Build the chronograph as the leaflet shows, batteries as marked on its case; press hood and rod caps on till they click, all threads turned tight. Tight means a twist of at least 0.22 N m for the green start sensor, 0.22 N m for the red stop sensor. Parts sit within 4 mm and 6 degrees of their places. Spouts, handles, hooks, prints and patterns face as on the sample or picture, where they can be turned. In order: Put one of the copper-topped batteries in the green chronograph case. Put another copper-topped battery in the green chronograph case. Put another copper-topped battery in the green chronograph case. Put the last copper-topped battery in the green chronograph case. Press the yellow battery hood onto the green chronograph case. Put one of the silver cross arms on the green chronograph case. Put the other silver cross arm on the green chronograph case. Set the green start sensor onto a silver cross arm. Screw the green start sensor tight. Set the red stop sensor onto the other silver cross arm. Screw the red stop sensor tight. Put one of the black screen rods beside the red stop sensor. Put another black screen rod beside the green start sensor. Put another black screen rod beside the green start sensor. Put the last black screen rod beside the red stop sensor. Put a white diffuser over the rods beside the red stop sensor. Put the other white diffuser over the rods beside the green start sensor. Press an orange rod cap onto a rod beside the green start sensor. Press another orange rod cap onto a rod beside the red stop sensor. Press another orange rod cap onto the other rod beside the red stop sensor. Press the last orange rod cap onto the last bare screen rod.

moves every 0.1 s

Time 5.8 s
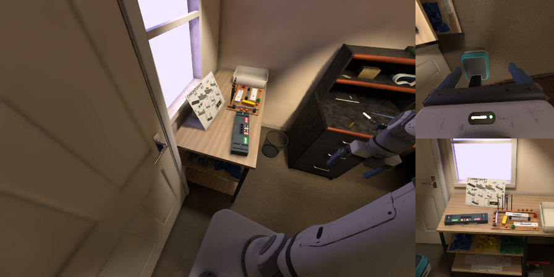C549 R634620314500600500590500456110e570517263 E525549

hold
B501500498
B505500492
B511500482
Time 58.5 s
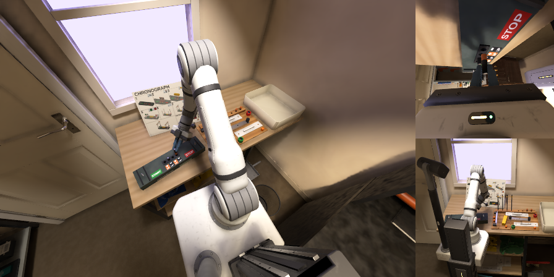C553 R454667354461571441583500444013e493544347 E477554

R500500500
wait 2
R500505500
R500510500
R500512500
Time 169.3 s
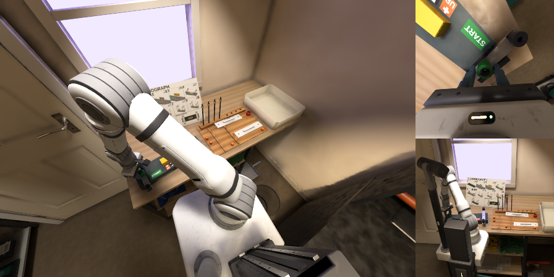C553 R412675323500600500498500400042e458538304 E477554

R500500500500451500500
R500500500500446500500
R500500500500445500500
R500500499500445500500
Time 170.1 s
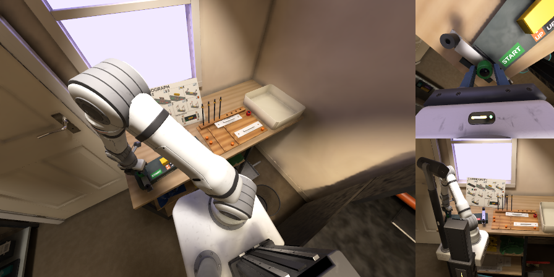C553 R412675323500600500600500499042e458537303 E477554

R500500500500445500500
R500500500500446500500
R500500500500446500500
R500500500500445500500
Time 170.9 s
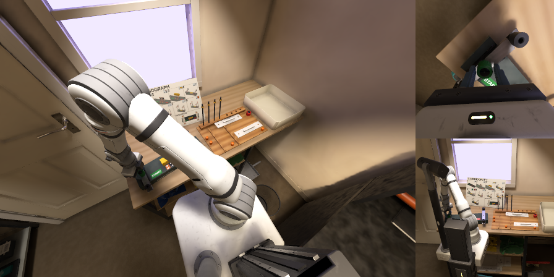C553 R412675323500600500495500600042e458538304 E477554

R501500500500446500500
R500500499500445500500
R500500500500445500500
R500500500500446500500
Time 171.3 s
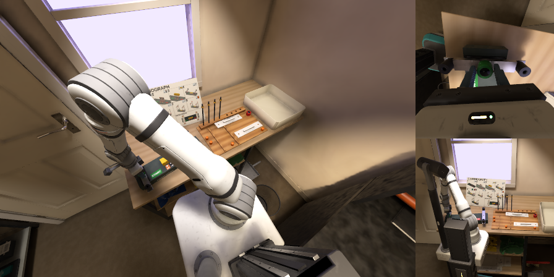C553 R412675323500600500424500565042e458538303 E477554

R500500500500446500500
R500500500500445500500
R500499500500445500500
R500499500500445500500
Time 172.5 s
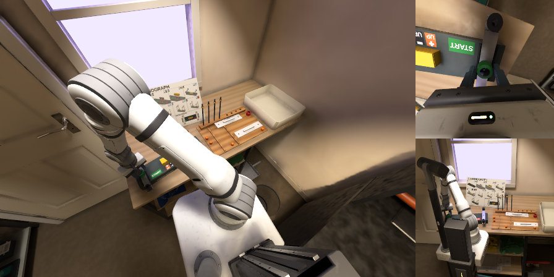C553 R412675323500600500438500421042e458538303 E477554

R500500500500500500460
R500500500500501500462
hold
R500500500500500500500
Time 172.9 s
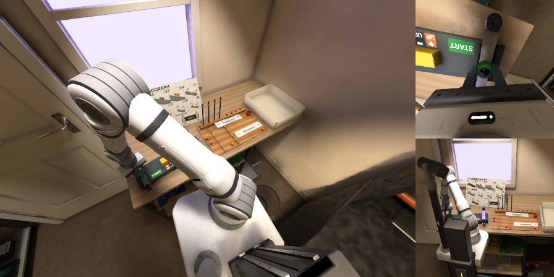C553 R412675323500600500438500422034e458538303 E477554

R500500500500512500500
R500500500500534500500
R500500500500549500500
R500500500500554500500
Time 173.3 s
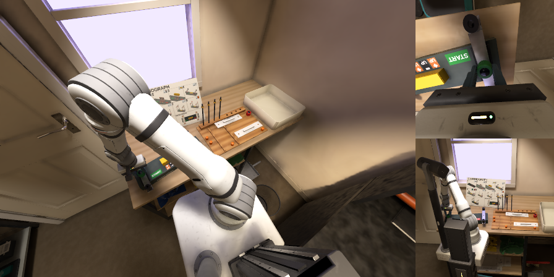C553 R412675323500600500411500454034e458538304 E477554

R500500500500554500500
R501500500500555500500
R501500500500555500500
R501500500500555500500
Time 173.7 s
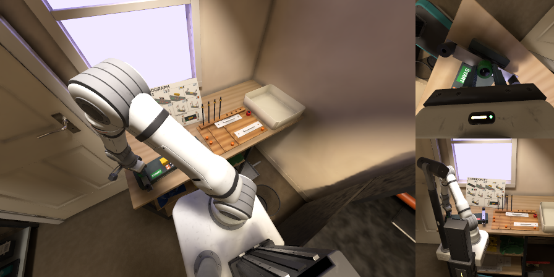C553 R412675323500600500406500533034e458537304 E477554

R501500500500554500500
R501500500500554500500
R501500500500555499500
R501500500500555499500
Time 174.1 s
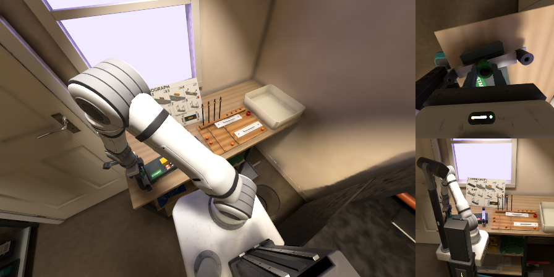C553 R412675323500600500469500595034e458538304 E477554

R501500500500555500500
R501500500500555500500
R501500500500554499500
R501500500500554499500
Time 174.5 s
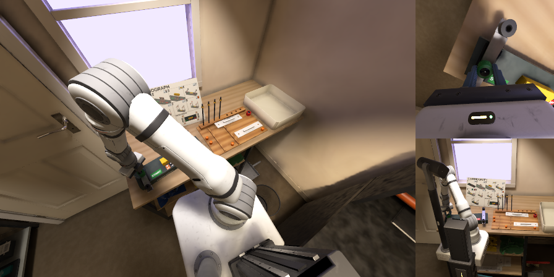C553 R412675323500600500538500592034e458538304 E477554

R501500500500555499500
R501500500500555499500
R501500500500555500500
R501500500500555500500
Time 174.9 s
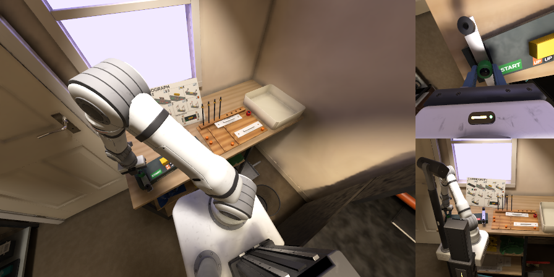C553 R412675323499600500597501525034e458538304 E477554

R501500500500555499500
R501499500500554499500
R501499500500554500500
R501499500500555500500
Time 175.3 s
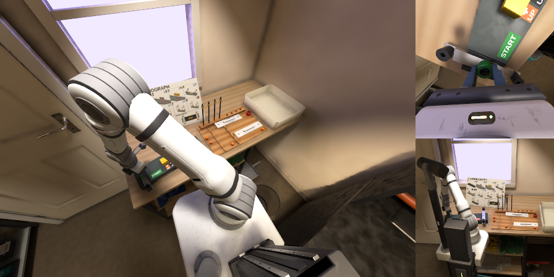C553 R412675323499600500585501447034e458537304 E477554

R500499500500555499500
R500499500500555500500
R500499500500555500500
R500499500500554500500
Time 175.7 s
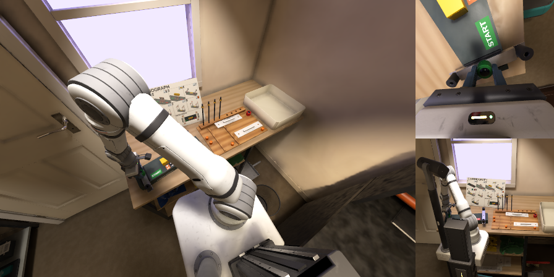C553 R412675323500600500520500402034e458538303 E477554

R500499500500542500500
R500499500500521500500
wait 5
R500498500
hold
hold
R500498500500500500510
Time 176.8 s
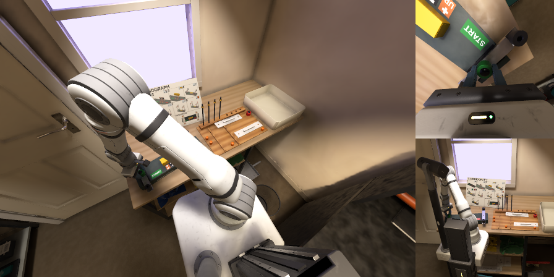C553 R412675323500600500492500400034e458538303 E477554

R500498500500500500508
hold
hold
hold
hold
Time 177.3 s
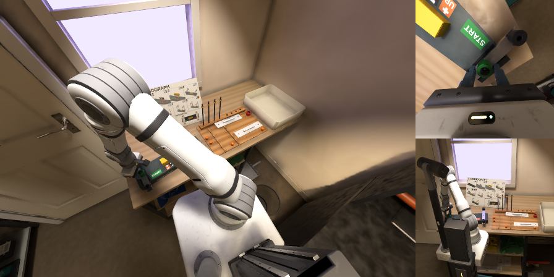C553 R412675323500600500492500400042e458537303 E477554

R501500500500488500500
R501500500500467500500
R500500500500451500500
R500500500500446500500
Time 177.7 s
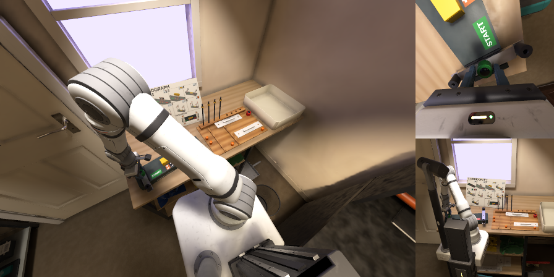C553 R412675323500600500523500403042e458537303 E477554

R500500500500445500500
R500500500500445500500
R500500500500446499500
R500500500500446499500
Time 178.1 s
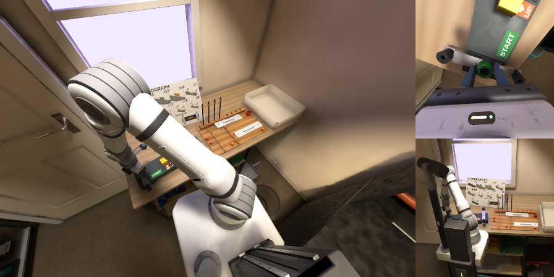C553 R412675323500600500591500459042e458537303 E477554

R500500500499445500500
R500499500499445500500
R500499500500445500500
R500500500500445500500
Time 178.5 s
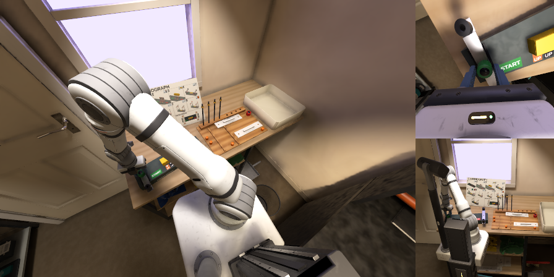C553 R412675323500600500592500539042e458537303 E477554

R501500500500446500500
R500500500500446500500
R500500499500445500500
R500500499500445500500
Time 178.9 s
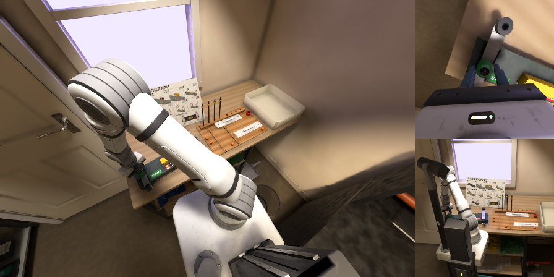C553 R412675323500600500535500594042e458537304 E477554

R500500500500446500500
R500499501500446500500
R500499500500445500500
R500500500500445500500
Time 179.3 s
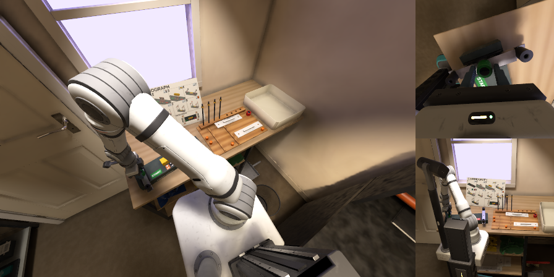C553 R412675323500600500456500590042e458537303 E477554

R500500500500445500500
R500500500500446500500
R500500500500446500500
R501500500500445500500
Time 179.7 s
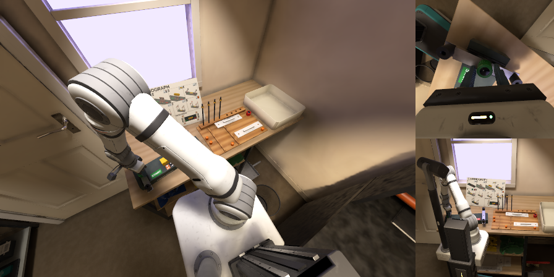C553 R412675323500600500405500530042e458538303 E477554

R500500500500445500500
R500499500500445500500
R500499500500445500500
R500500500500446500500
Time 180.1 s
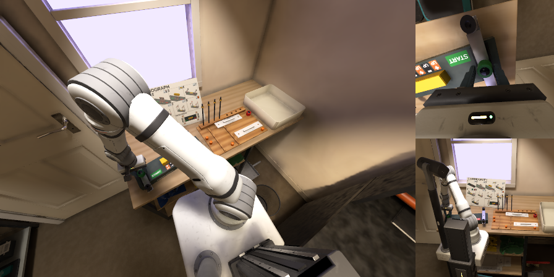C553 R412674323500600500413500450042e458537303 E477554

R500500500500458500500
R500500500500479500500
hold
hold
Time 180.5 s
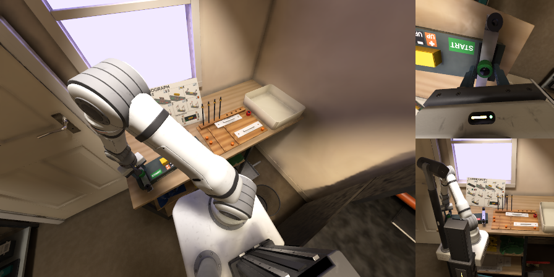C553 R412675323500600500438500421042e458537303 E477554

R500500500500500500460
R500500500500500500460
R500500500500500500460
hold
R501499500500500500465
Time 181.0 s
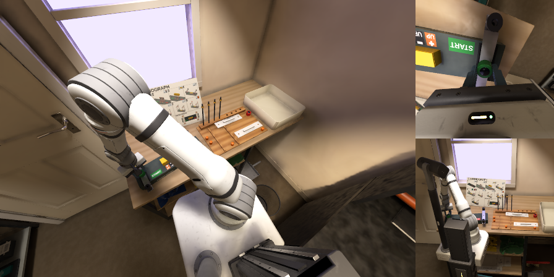C553 R412675323500600500438500421034e458537303 E477554

hold
R501499500500513500500
R501499500500534500500
R501499500500549500500
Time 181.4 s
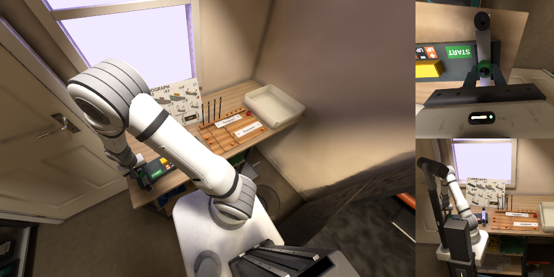C553 R412675323500600500422500437034e458537303 E477554

R501499500500554500500
R501499500500555500500
R501499500500556500500
R500499500500555500500
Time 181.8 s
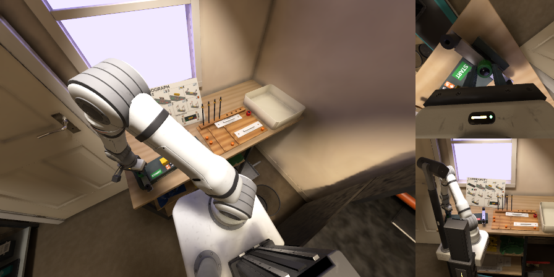C553 R412675323500600500403500523034e458537303 E477554

R500499500500555500500
R500499500500555500500
R500499500500555500500
R500499500500555500500
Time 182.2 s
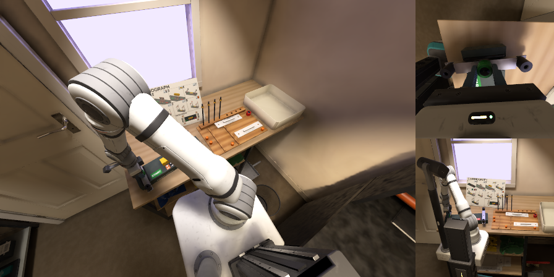C553 R412675323500600500450500587034e458538304 E477554

R500499500500555500500
R500499500500554500500
R500499500500554500500
R500499500500555500500
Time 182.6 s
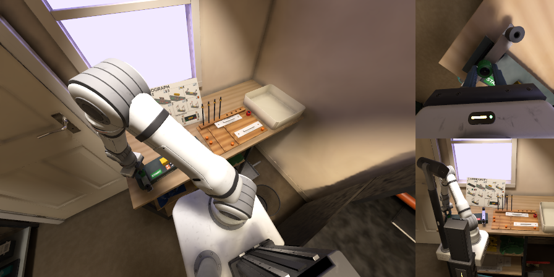C553 R412675323500600500529500596034e458537304 E477554

R500499500500555500500
R500499500500555500500
R500499500500555499500
R500499500500555499500
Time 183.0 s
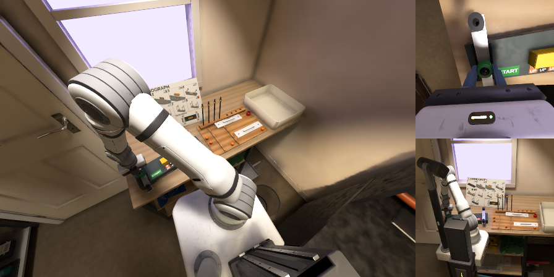C553 R412675323500600500590500544034e458538304 E477554

R500499500500554500500
R500499500500554500500
R501499500500555499500
R501499500500555499500
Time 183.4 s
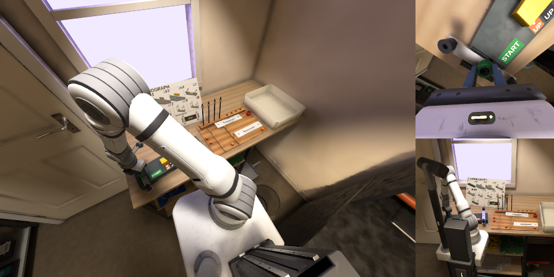C553 R412675323499600500594501465034e458537304 E477554

R501499500500555499500
R501499500500555499500
R501499500500555499500
R501499500500554499500
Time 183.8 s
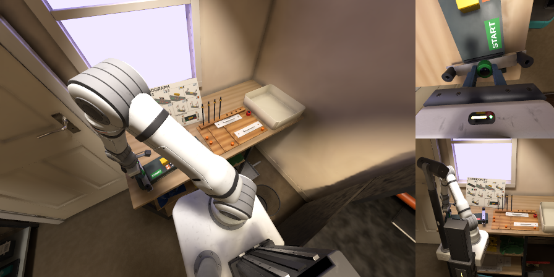C553 R412675323500600500539500408034e458537303 E477554

R501498500500554500500
R501498500500543500500
R501498500500521500500
hold
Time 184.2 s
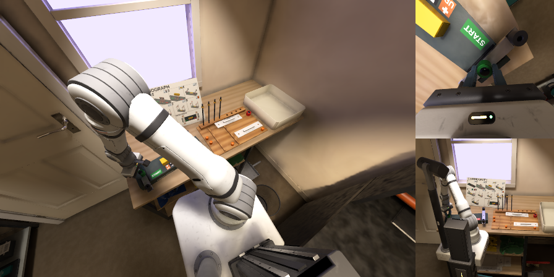C553 R412675323500600500492500400034e458537303 E477554

hold
R501498500500500500510
R501498500500500500508
hold
hold
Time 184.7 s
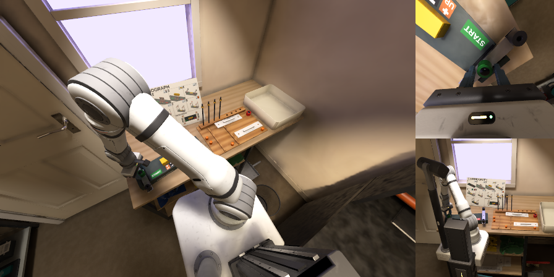C553 R412674323500600500491500400042e458537303 E477554

R500501500500496500500
R500500500500478500500
R500500500500458500500
R500500500500448500500
